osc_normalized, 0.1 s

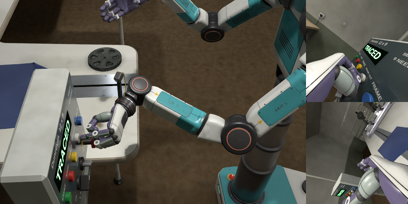R 604 -86 470, 17 98 14, 94 -12 -31, 93, tips 15 -10 122, 21 103 119, 4 105 123, -13 105 119, -28 101 98. L 698 301 309, 93 32 -15, 32 -95 -5, 0, tips 22 -45 80, 18 -49 119, 6 -36 87, -9 -31 78, -20 -32 71. Camera 534 831 984, -3 -69 -72, -100 4 -1

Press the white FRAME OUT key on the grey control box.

[-0.004, 0.000, -0.002, 0.000, 0.000, 0.000, -1.00, 0.000, 0.000, 0.000, 0.000, 0.000, 0.000, 0.000, 0.000, 0.000, 0.000, 0.000, 0.000, 0.000, 0.000, 0.000, 0.017, -0.001, -0.002, 0.000, 0.000, 0.000, 1.00, 0.000, 0.000, 0.000, 0.000, 0.000, 0.000, 0.000, 0.000, 0.000, 0.000, 0.000, 0.000, 0.000, 0.000, 0.000]
